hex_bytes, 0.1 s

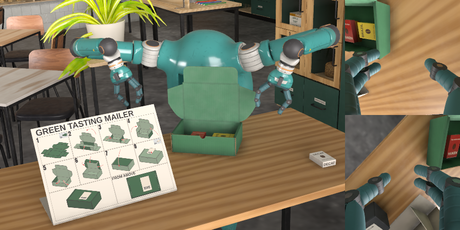R -197 643 1972, 33 94 -9, 91 -34 -25, 36, tips 0 -27 146, 12 26 147, -12 26 147. L 329 644 1826, -33 94 10, 91 35 -24, 69, tips 0 44 146, 12 -42 147, -12 -42 147. Base. Camera 1608, -2 34 94, 100 5 0

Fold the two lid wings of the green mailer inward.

800800800800800800B6580080080080080080080080080080080080080080080073D8008008008008008008008008007D283C7FF
